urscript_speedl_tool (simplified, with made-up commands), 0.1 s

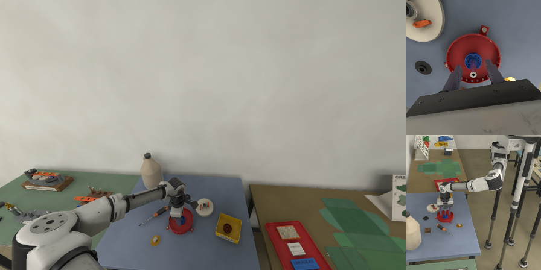R -116 704 397, 0 100 0, -6 0 -100, 54. Base. Camera 747, 0 49 87, 100 0 0

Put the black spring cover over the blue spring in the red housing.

speedl(in_tool([0.006, -0.023, -0.147, 0.00, 0.00, 0.00]), a=5)
rq_move(172)
set_base([0.000, 0.000, 0.00])
